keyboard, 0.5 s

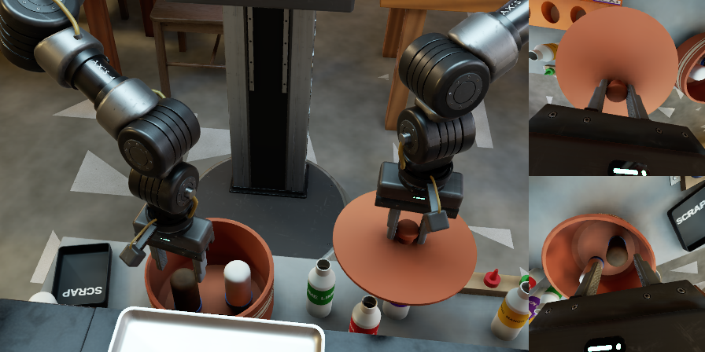R -139 821 554, 0 100 0, -94 0 35, 58. L 210 724 551, 0 100 0, -98 0 22, 33. Base. Camera 963, 0 74 68, 100 0 0

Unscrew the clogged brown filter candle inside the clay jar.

R> w1 L> x33
